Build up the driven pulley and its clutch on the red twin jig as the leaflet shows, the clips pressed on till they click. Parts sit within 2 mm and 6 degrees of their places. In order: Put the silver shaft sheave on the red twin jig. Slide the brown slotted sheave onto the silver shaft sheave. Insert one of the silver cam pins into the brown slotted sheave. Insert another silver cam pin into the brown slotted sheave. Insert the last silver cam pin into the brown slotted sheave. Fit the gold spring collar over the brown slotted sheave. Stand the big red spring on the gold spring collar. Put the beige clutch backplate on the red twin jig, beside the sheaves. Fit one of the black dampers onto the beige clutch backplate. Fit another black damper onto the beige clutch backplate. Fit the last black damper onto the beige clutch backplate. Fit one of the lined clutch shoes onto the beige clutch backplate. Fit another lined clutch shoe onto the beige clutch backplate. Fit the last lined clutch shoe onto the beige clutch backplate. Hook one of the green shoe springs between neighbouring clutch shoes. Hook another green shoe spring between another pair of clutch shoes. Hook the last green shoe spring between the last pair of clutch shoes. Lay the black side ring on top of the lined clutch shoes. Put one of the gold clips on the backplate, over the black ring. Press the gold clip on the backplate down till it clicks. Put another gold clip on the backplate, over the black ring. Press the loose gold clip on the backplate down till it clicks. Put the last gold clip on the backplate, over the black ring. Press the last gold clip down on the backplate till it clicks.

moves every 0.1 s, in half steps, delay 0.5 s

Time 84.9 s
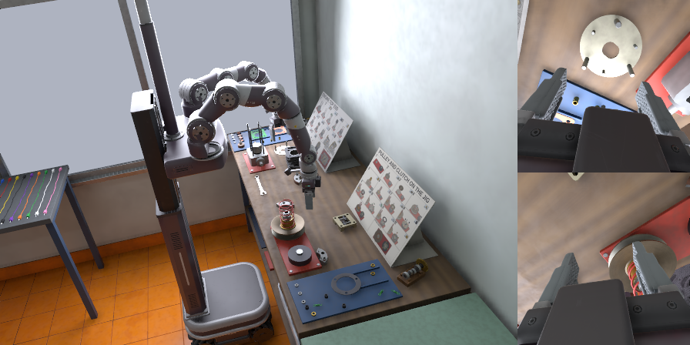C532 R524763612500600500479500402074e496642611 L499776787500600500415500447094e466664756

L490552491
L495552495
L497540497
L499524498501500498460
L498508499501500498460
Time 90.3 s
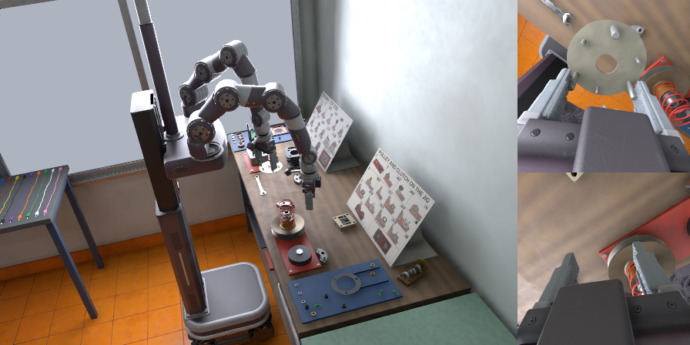C532 R524763611500600500479500402074e496642611 L481740655500600500567500426084e461616667

B500451500
B500445500
B500441500
B500437500
B500435500
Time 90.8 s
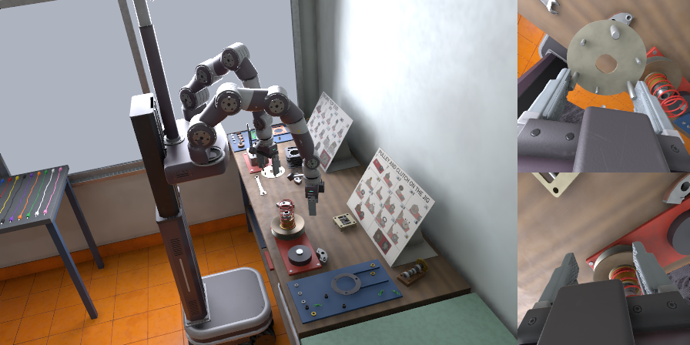C532 R527763597500600500479500402074e499642596 L484740640500600500567500426084e464616652

B500434500
B500434500
B499436500
B499440500
B500443500
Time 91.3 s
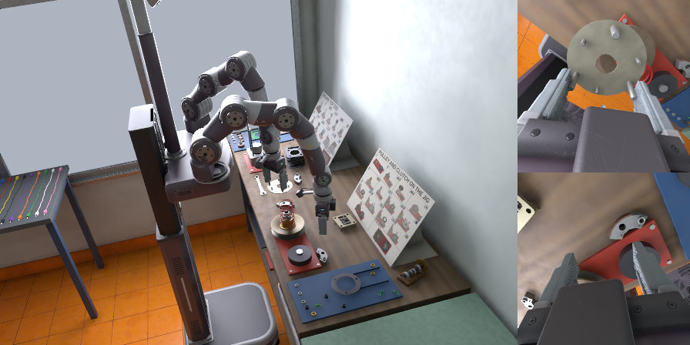C532 R535763561500600500479500402074e506642564 L492740605500600500567500426084e471616620

B500448500
B500455500
B500463500
B500470500
B500478500
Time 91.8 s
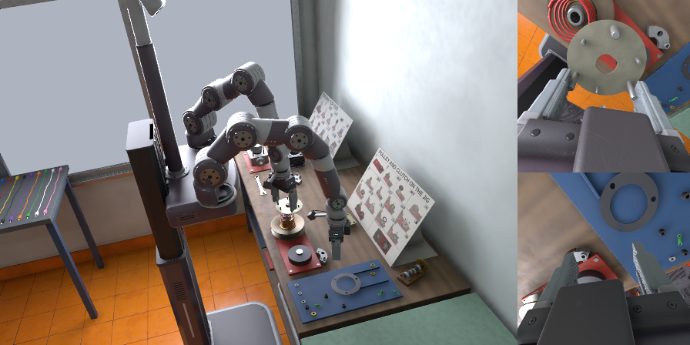C532 R541763532500600500479500402074e513642531 L498740575500600501567501426084e478616587

B500488500
hold
hold
hold
hold
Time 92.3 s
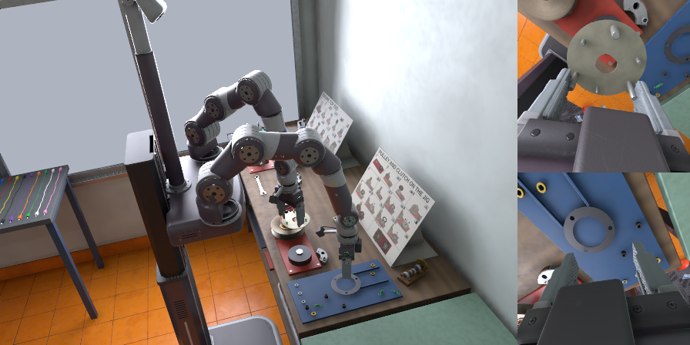C532 R545763513500600500479500402074e517642513 L502740556500600501567501426084e482616569

hold
hold
hold
hold
L496528505
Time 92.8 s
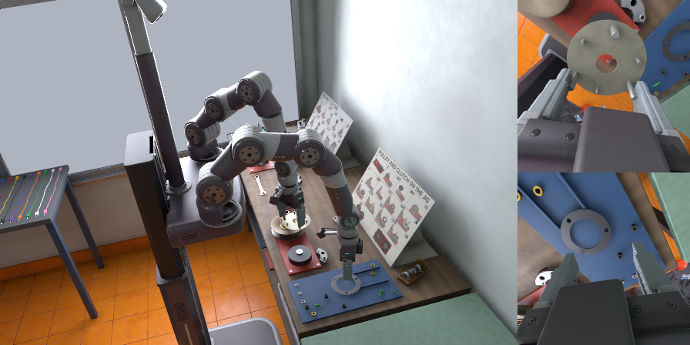C532 R545763513500600500479500402074e517642512 L502740556500600500567500426084e482616568

L497562503
L499588504
L498602506
L498606508
L495600509
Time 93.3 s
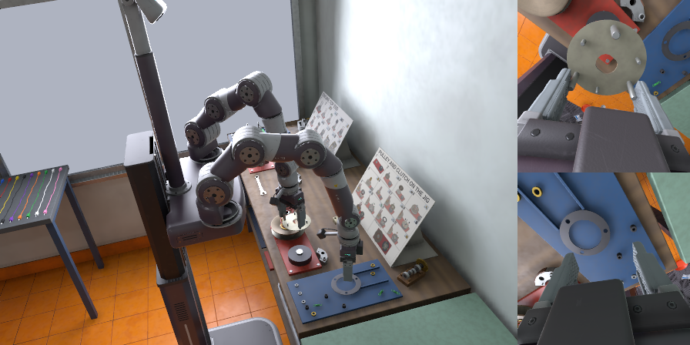C532 R545763513500600500479500402074e517642512 L502742556500600500567501426084e483618567

L496576507
L497548503
L498520501
hold
hold
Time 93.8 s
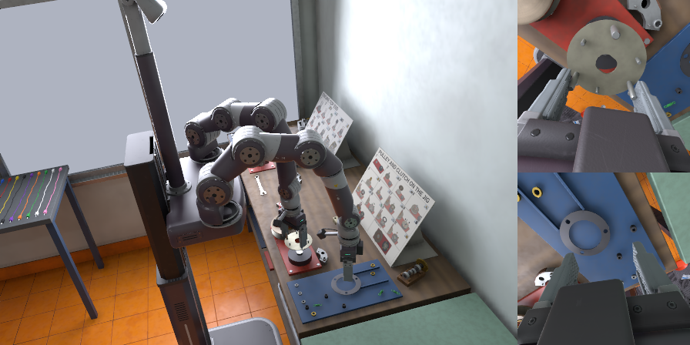C532 R546763513500600500479500402074e517642512 L501772557499600501567501426084e493642562

L498498501
hold
hold
L501500504
L502506507
L500510506
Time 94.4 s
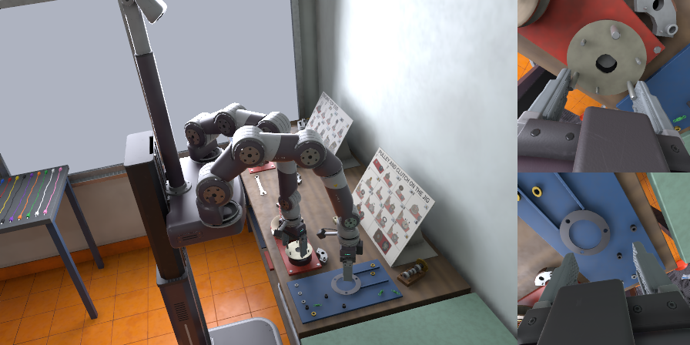C532 R545763513500600500479500402074e517642512 L502776557500600500567500426084e494649562

L499512504
L499512502
L498512501
hold
hold
hold
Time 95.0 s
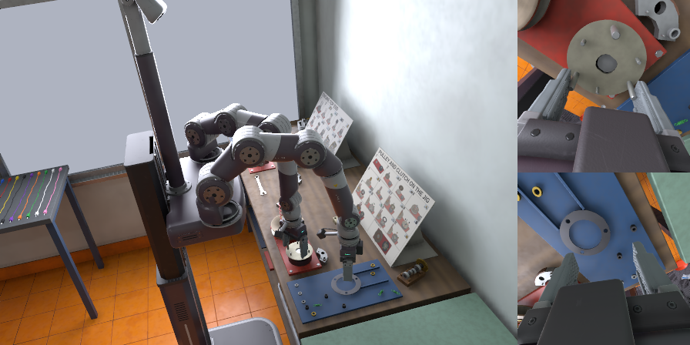C532 R545763513500600500479500402074e517642512 L502779558500600500567500426084e494651562

R494474490500500500460 L498500501501500498511
R490448476500500500460 L498496501
R485426465500500500460 L498470501e489474509
R483414458500500500484 L500440506
R483410458 L505418526
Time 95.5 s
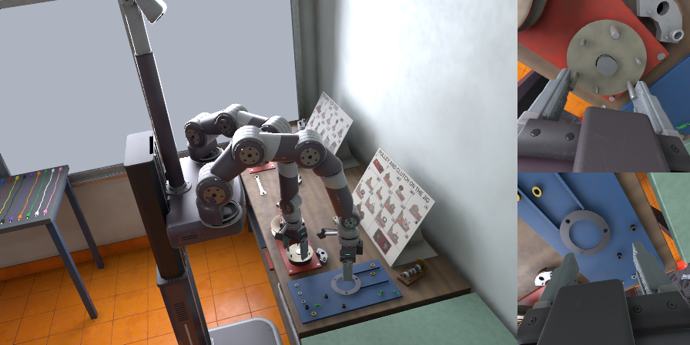C532 R545763513500600500479500402074e517642512 L502780558500600500567501426084e494653562

R484416460 L511410549
R488436470 L518418567
R493458481 L525428582
R496478491 L527432589
L527432589
